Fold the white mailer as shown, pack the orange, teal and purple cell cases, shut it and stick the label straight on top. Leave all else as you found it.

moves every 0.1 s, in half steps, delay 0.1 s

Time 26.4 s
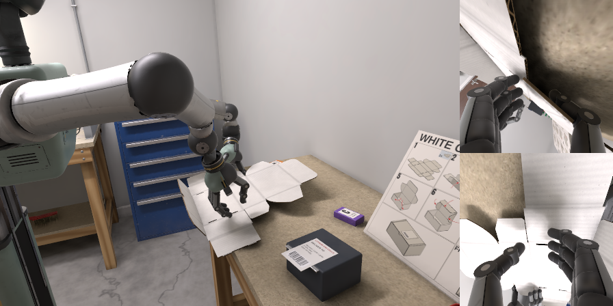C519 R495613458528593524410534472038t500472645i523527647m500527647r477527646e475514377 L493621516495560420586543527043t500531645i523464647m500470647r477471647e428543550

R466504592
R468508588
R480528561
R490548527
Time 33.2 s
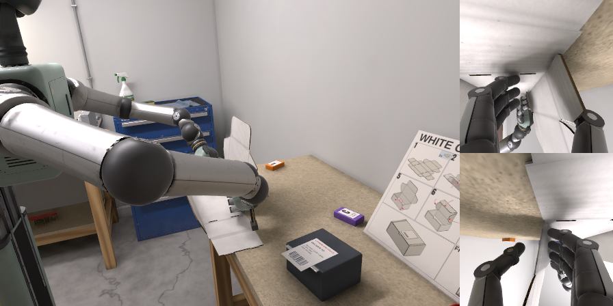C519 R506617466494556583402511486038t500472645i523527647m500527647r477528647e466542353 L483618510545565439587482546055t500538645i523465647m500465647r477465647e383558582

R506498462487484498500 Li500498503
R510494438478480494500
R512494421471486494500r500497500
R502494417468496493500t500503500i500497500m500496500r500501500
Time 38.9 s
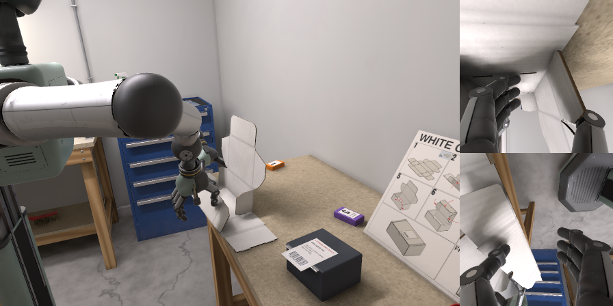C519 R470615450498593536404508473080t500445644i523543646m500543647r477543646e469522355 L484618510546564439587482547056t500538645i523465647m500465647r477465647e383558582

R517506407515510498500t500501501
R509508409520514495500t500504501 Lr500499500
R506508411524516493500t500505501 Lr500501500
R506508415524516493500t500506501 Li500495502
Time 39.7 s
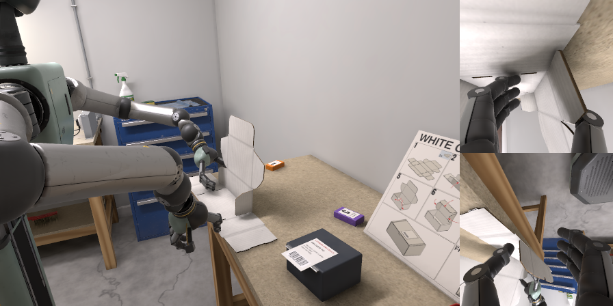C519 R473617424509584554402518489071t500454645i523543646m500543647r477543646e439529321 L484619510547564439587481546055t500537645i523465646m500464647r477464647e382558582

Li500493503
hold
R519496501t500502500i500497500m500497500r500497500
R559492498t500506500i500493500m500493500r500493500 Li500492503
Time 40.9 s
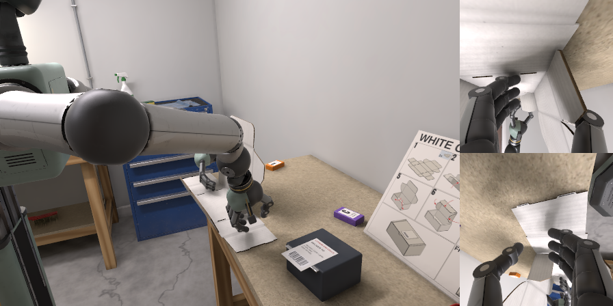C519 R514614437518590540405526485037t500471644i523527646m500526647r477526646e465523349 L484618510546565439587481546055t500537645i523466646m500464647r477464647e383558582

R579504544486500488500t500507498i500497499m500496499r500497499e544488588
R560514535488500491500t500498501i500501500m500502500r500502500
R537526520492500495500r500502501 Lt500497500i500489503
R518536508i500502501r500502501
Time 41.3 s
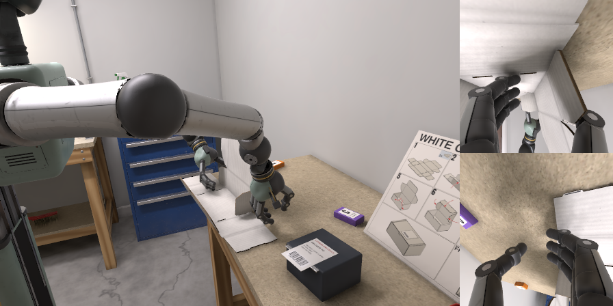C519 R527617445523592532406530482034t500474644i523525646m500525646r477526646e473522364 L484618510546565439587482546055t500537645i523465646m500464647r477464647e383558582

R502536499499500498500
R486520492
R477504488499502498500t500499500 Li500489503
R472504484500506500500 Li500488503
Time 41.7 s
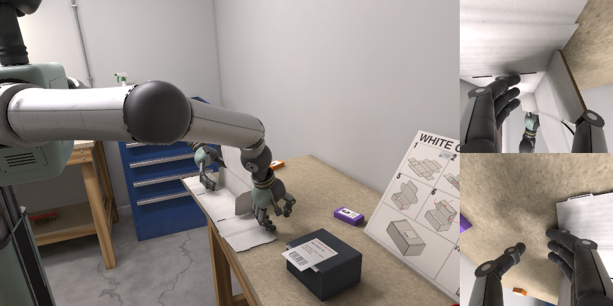C519 R525621443525592531407531482036t500473645i523524646m500526646r477527647e472524363 L484618510546565439587481546055t500537645i523465646m500464647r477464647e383558582

R474504483500510500500i500504501
R474504483501512502500
R474502483501512502500i500507501
R474502483500510500500i500508502 Li500488503
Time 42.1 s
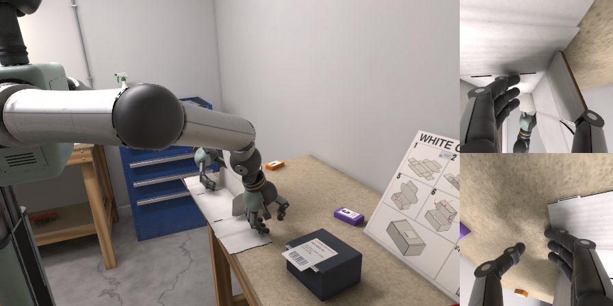C519 R520621440527592530406531490037t500472645i523522646m500526646r477527647e470525358 L484618510546565439587481546055t500537645i523465646m500464647r477464647e383558582

R473490486498508501500t500503500i500500501m500497500r500497500
R478466490499504503500t500505500i500497501m500496500r500495500
R470456492500498504500m500496500r500495500 Lt500498500
R444474484502492508500t500505500m500496500r500495500e481480467 Li500488503
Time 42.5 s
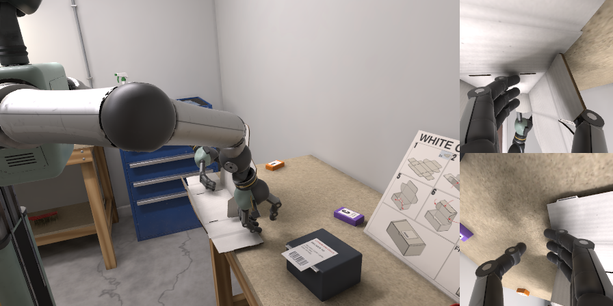C519 R514616437527592529405530492030t500476645i523520647m500523646r477523647e468522353 L484618509546565439587481546055t500537645i523465647m500464647r477464647e383558582

R421498477503488510500t500501500i500499500m500499500r500499500
R413506474503488512500t500507498i500496499m500497499r500496499
R413508474503488512500t500501500i500499500m500499500r500499500
R413508474503488512500m500500501 Li500487502
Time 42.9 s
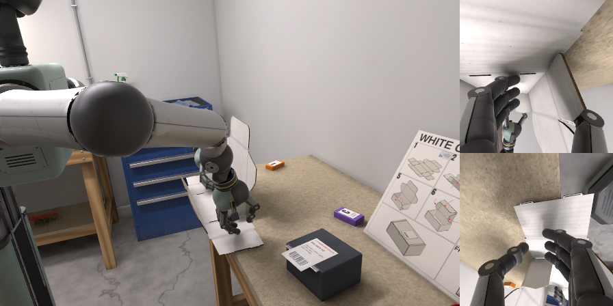C519 R496616432517593533404523484023t500480644i523517646m500521646r477519646e461522343 L484618509546565439587481546055t500537645i523465647m500464647r477464647e383558582

R416506475503488512500t500508498i500496499m500496500r500495499 L492540502
R414506476503488512500t500499500i500501500m500500501r500499500 L492542502
R414508476502488511500t500499501m500498500e469504467 L492544502
R413508474502488511500
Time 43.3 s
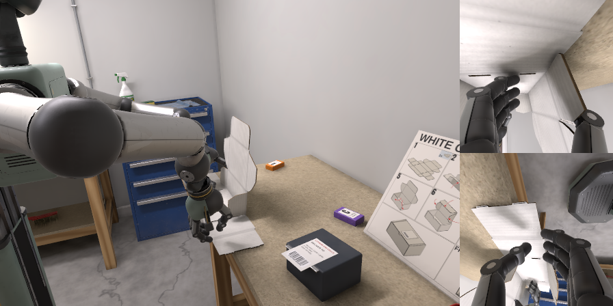C519 R477618426506593535404515476021t500481644i523517646m500520647r477518646e454524334 L484618509546564439587481546055t500537645i523464646m500464647r477464647e383558582

R433506481502492511500
R467504491 Li500488503
R493500500499498503500
Li500487504
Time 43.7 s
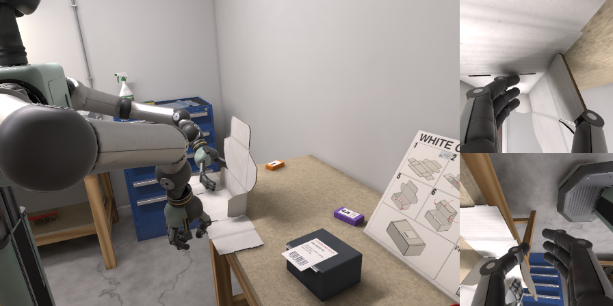C519 R467618423501593536404511473022t500479645i523518646m500519647r477518646e450525330 L484619509546565439587481546055t500537645i523464646m500464647r477464647e383558582

hold
hold
R489506504
R478512513500498500500
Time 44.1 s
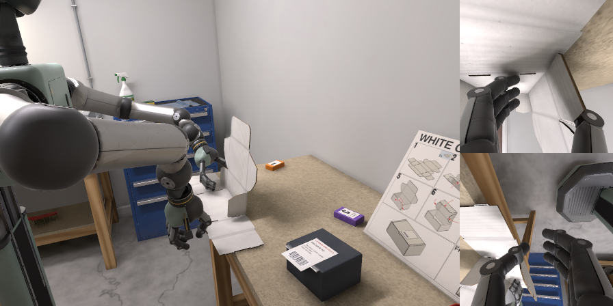C519 R467618423500593536405511472022t500479645i523518646m500519647r477518646e450525330 L484618509546565439587481546055t500537645i523465646m500464647r477464647e383558582

R474508543
R483500566
R508490560e547488556 Lt500497499
R532484539
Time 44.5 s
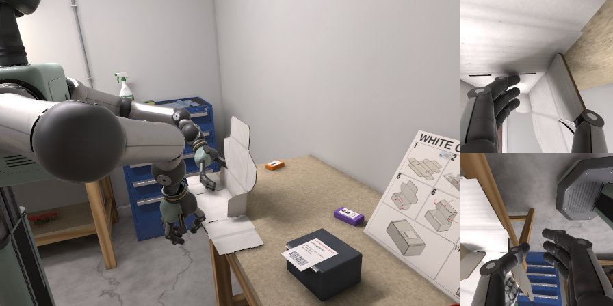C519 R464619434500593536405511471022t500479645i523518646m500519647r477518646e459524339 L484618509546565439587481546055t500537645i523465646m500464647r477464647e383558582

R541482534
R533484541 Lt500497500
R516490551
R500494560 Li500486503
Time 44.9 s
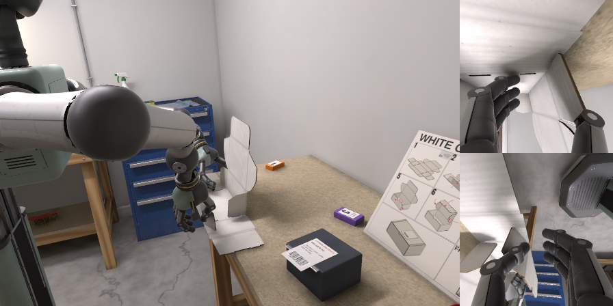C519 R470615442500593536405511472021t500480645i523518646m500519647r477518646e464522347 L484618509546565439587482546055t500537645i523465646m500464647r477464647e383559582

R494498564499498503500
R492500565499498505500t500499500
R490502566498500508500 Lt500498500
R492502565t500497500e528494572
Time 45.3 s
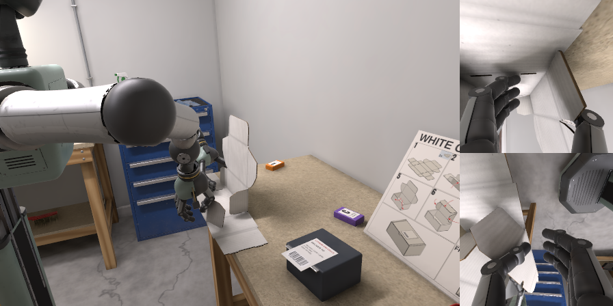C519 R468615454497593536404508472020t500482645i523518646m500519647r477518646e471522360 L484618510547565440586481547055t500537645i523467646m500464647r477464647e383559582

R499504545498498504500t500496500 Li500483503
Li500482503
R506506503t500495501 Li500481503
Rt500493501i500502500m500502500r500502500
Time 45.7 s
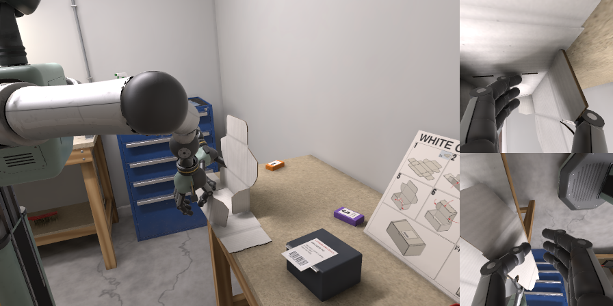C519 R466615460497594535404508472020t500481644i523518646m500519647r477518646e473521365 L484618510547564440586481547056t500538645i523468646m500464647r477464647e383558582

Rt500489501i500506500m500505500r500506500 Li500480503
Rt500484501i500509500m500508500r500509500 Li500479502
Rt500480500i500511500m500510500r500511500 Lt500497500i500478502
Rt500477499i500511500m500511500r500511500 Li500477502
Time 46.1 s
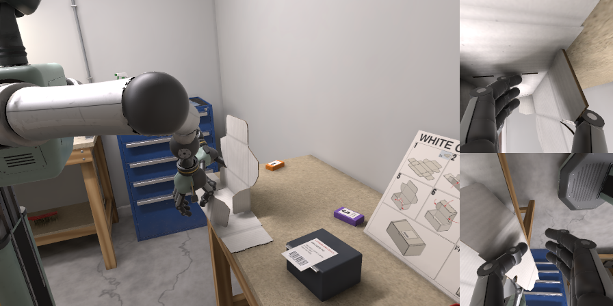C519 R466615460497594535404507472036t500472645i523526646m500526647r477526646e473521366 L484618510547564440586480547056t500538645i523468646m500464647r477464647e383558582

Rt500476498i500511500m500512500r500512500
R508500502499498503500t500475497i500512500m500512500r500512500 Li500476502
Rt500478497i500510500m500510500r500510500 Li500475502
Rt500480498 Lt500496499i500474501
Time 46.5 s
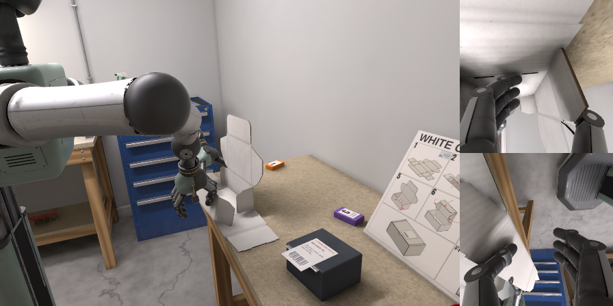C519 R467616460495594534404506471067t500455643i523540646m500539647r477540647e473521366 L485618510548564440586480547056t500538645i523468646m500464647r477464647e383558582

R506498503t500483498
R508498498t500486499 Li500473501
R518500464t500490500 Li500471501
R530500429t500494501m500501500
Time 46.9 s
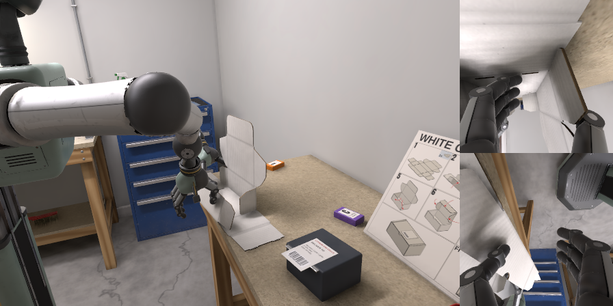C519 R468615457495594535405505471079t500445643i523542646m500542647r477543646e472521363 L485619510548564440586480547055t500537645i523468646m500464647r477464647e383558582

R532500409503504498500t500497501 Lt500496500i500470501
R526504406510508497500t500500501 Li500469501
R516506405518510494500t500503501
R508508407521514492500t500505501 Li500468501
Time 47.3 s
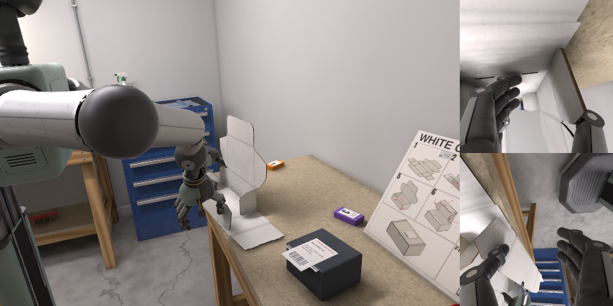C519 R473616438499591542403510476080t500445644i523542646m500543647r477543646e459524340 L485619510548564440586480547055t500537645i523468646m500464647r477464647e383558582

R505506409524516493500t500508501
R502506417524516493500t500509501 Li500467500
R501504451515510494500
R500502484
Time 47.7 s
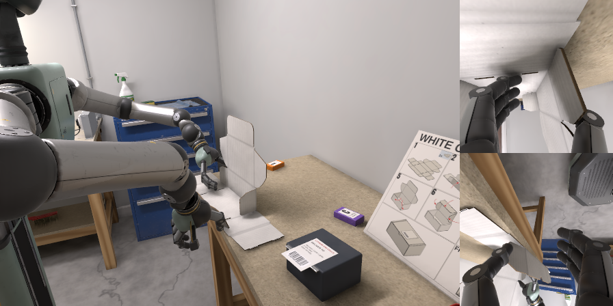C519 R474617422509583555402518488072t500453645i523543646m500543647r477543646e438529320 L485619510548564440586479547055t500537645i523468646m500464647r477464647e383558582

Li500466500
hold
L483544498i500466500
Li500466499
R504500502497498499500t500502500i500497500m500497500r500497500
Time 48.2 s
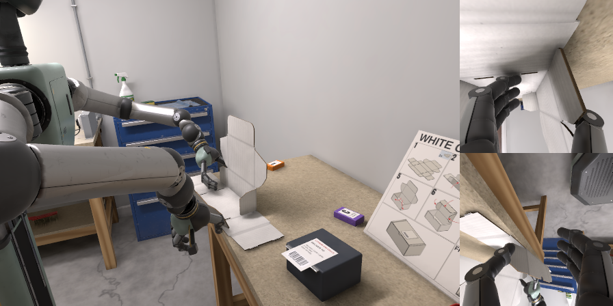C519 R474617422509583555402518488070t500454645i523543646m500543647r477543646e437529320 L485619510548564440586479547055t500537645i523467646m500464647r477464647e383558582

R516502507492494498500t500505500i500494500m500494500r500494500 Li500465499
R526502513487492494500t500509500i500490500m500491500r500490500e542488529
R527502514486492492500t500511500i500489500m500489500r500489500e546486531
R527504514483492491500t500512500i500489500m500489500r500489500
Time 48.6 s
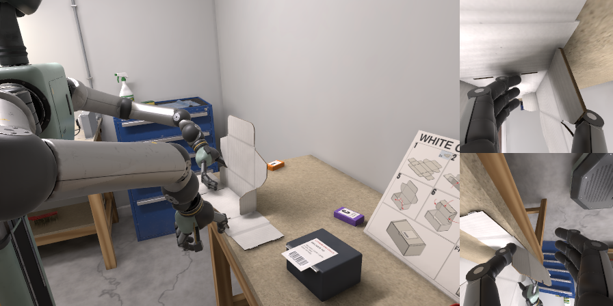C519 R478617423509586550404520483059t500460645i523536646m500536647r477536647e444527325 L485619510548564440586479547055t500537645i523466645m500464647r477464647e383558582

R526504513483490491500t500510500i500495500m500495500r500495500
R527502514486490492500t500505500i500496500m500495500r500496500
R527504514486492492500t500503499i500499500m500498500r500499500
R527504514483492491500t500509497i500494499m500493499r500494499
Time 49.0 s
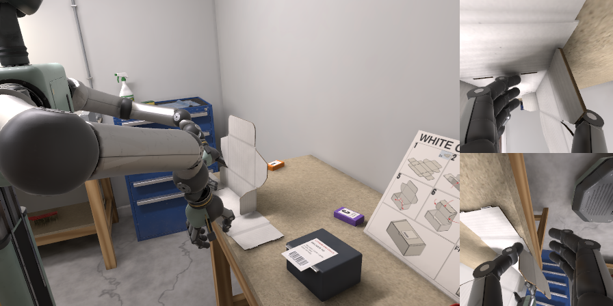C519 R484618426511591540406524474041t500469646i523528646m500528647r477528647e453525333 L485619510548564440586479547055t500537645i523466645m500464647r477464647e383558582

R527502514483490491500t500502500i500499500m500499500r500499500
R524502516486490492500 Lt500497499
R523504519487492494500t500498501
R519504524490494494500
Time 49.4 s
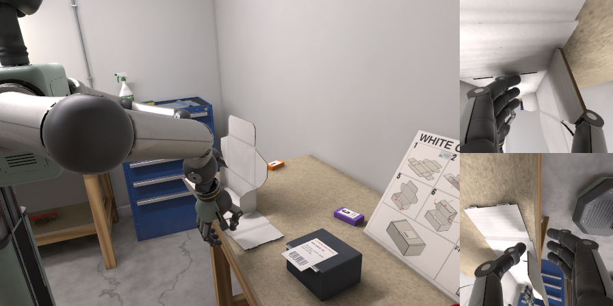C519 R490619429514594531410526464036t500472645i523526646m500526647r477526646e461523342 L485619510548564440586479547055t500537645i523466645m500464647r477464647e383558582

R513502534
R510500541497500499500
R518496534
R524492525e516490528
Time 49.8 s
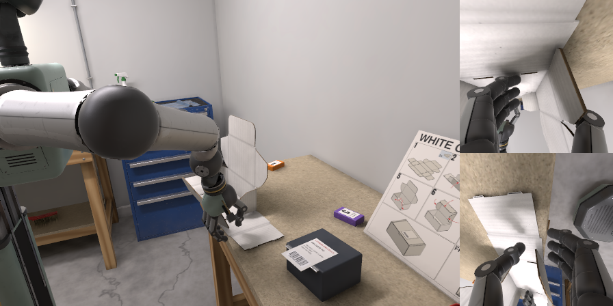C519 R493620436515595528411526462037t500472645i523526646m500526647r477527646e466523350 L485619510548564440586479547055t500537645i523466645m500464647r477464647e383558582

R524492521503502501500e510490517 Lt500498500
R520490523505506501500
R519492524508510502500r500499500
R513492527509512504500 Li500466500
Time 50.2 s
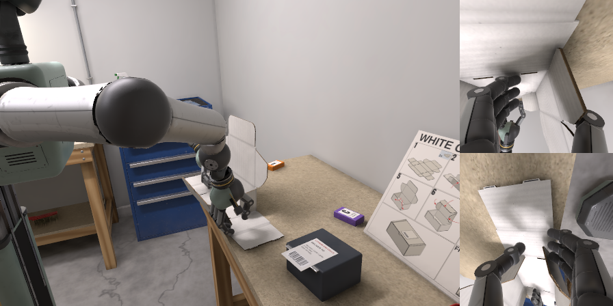C519 R498618440516594530410526465037t500472645i523527646m500526647r477528647e468521353 L485619510548564440586479547055t500537645i523466645m500464647r477464647e383558582

R506492529511516503500r500498500
R499494531511518503500
R494498529511518503500r500497500
R489500529513518502500 Lt500497500
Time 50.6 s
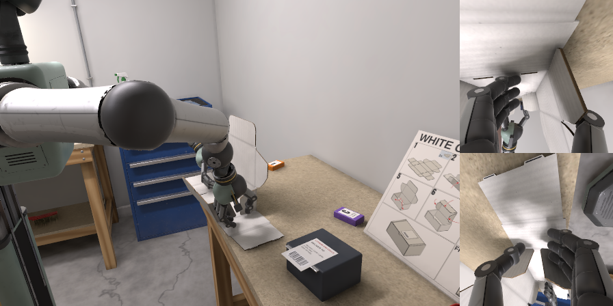C519 R499617446517592535406526478037t500472645i523527646m500526647r477527647e469523355 L485619510548564440586479547055t500537645i523466645m500464647r477464647e383558582

R484500528513516502500
R484502524510514501500r500498499
hold
hold
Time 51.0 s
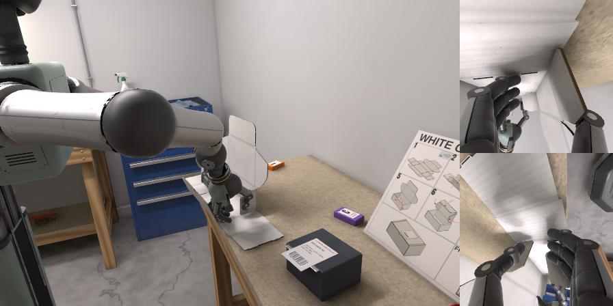C519 R496617452520589540404526490037t500472645i523527646m500526647r477524646e469526355 L485619510548564440586479547055t500537645i523466645m500464647r477464647e383558582

Rr500501500
R506498490498500501500r500502500
R522494466496498500500
R538492445492494498500r500503501
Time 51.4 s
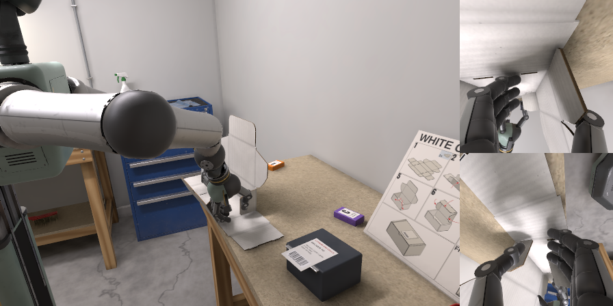C519 R497616450520590539404526490037t500472645i523527646m500526647r477525646e468525353 L485619510548564440586479547055t500537645i523466645m500464647r477464647e383558582

R543492435490492499500e485482474
R536492446493494500500
R519496470
R505498492497500499500
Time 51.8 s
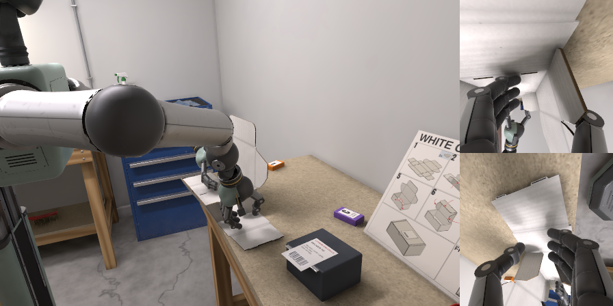C519 R505615438519592536405526484037t500472645i523527646m500526647r477527647e465523348 L485619510548564440586479547055t500537645i523466645m500464647r477464647e383558582

hold
Rr500499500
R515498503499498498500
R555494503498492492500
